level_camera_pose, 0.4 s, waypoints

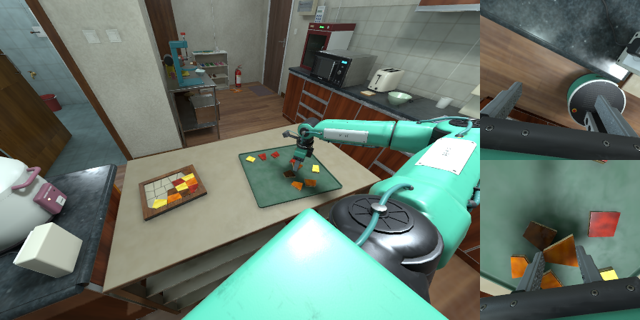R 282 548 567, 1 100 1, 49 -1 87, 47. L -639 370 -13, 0 100 0, 79 0 61, 110. Base. Head -38 42. Camera 1428, 0 67 74, 100 0 0
R570637392501600501549499587047 L340593247500600500579500561110 B500500500 E500500

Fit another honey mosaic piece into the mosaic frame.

R537633390501600500584499554037
